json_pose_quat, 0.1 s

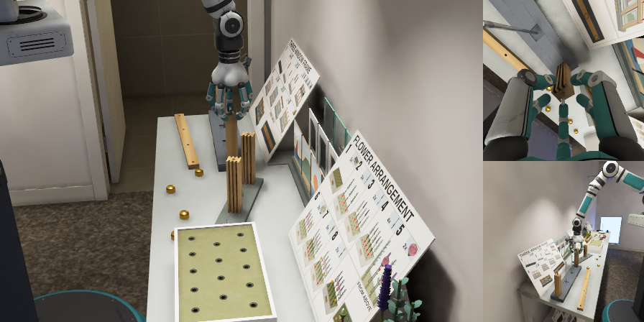R 573 -77 173, 0 0 -100, -36 -93 -1, 48, tips 0 -32 146, 30 -10 147, 19 26 146, -18 26 147, -30 -10 147. Base. Camera -77 -1439 784, 40 80 -45, 89 -45 -2
{"arm": {"position": [0.573, -0.077, 0.173], "rotation": [0.002, -0.983, 0.181, -0.001], "gripper": 0.048, "thumb": [0.000, -0.032, 0.146], "index": [0.030, -0.010, 0.147], "middle": [0.019, 0.026, 0.146], "ring": [-0.018, 0.026, 0.147], "little": [-0.030, -0.010, 0.147]}, "base": [0.000, 0.000, 0.000]}

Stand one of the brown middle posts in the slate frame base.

{"arm": {"position": [0.567, -0.088, 0.208], "rotation": [0.002, -0.981, 0.195, 0.000], "little": [-0.031, -0.010, 0.147]}}
